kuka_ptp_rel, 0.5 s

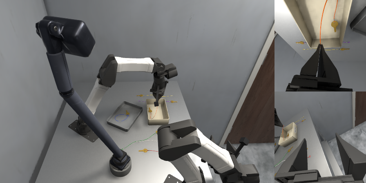R joints -59 -30 162 34 18 120, 288 -342 134, 85 43 -30, 36 -90 -24, 75. L joints 39 31 69 67 107 52, 412 38 99, 35 9 -93, -26 97 0, 3. Camera -351 -318 810, 66 43 -61, 55 -83 1

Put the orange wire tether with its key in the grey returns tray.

L: PTP_REL {A1 2.07, A2 -7.78, A3 -0.84, A4 5.16, A5 3.23, A6 -2.05}
L: GRIP(0.0)
